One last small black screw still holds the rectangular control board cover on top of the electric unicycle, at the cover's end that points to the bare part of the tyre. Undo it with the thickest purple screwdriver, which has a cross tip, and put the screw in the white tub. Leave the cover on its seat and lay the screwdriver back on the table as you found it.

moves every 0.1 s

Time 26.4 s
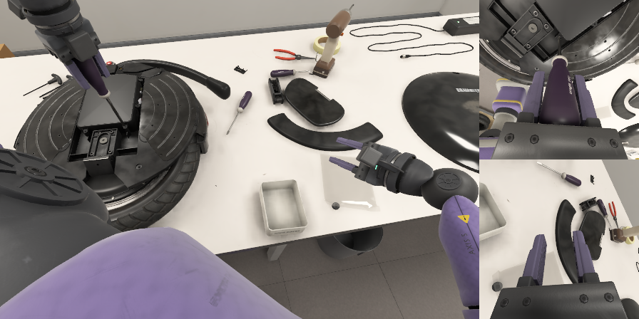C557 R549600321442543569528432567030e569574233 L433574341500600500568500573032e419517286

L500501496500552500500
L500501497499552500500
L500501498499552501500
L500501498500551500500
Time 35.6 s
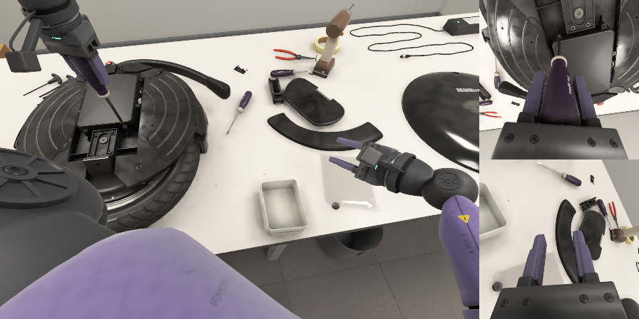C557 R549600321442544569528432567030e568574233 L433573341500600501402500521032e418520286

L500502497
L500506497499496500500
L500509497499489500500
L500510497498473500500
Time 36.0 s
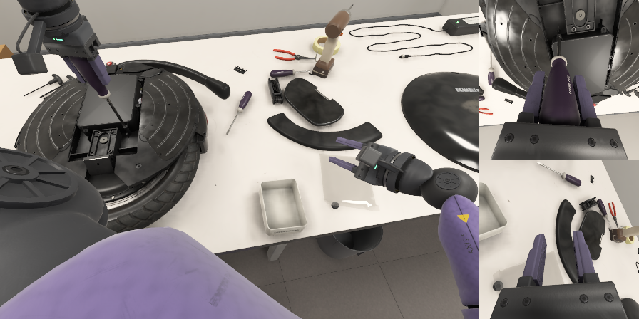C557 R548600322442543569528431567030e568574234 L432574342500600502400500508032e417520287

L500510498498457500500
L499510498498450499500e501507504
L499510498498449499500
L499510498498448499500
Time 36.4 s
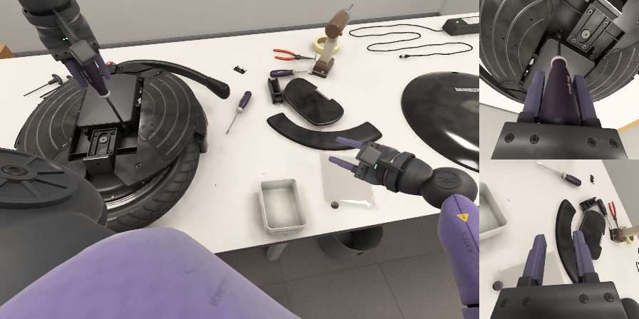C557 R548600322442543569528432567030e568574234 L432573342500600502421501439032e417520287

L499510498498448499500
L499510498498448499500
L499510498498447500500
L498510498498447500500
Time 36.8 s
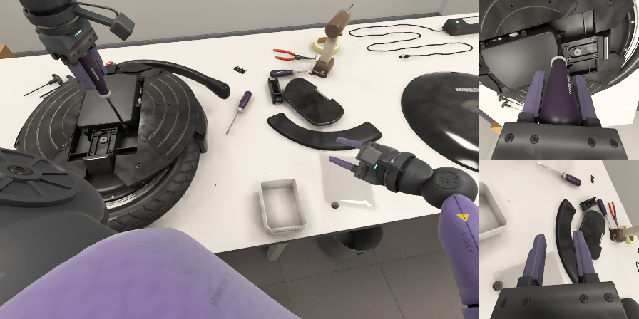C557 R548600322442543569528432567030e568574234 L433573342500600502487502401032e417520287

L498510498498447499500
L498510498498447499500
L499510498498447500500
L499510498498447500500
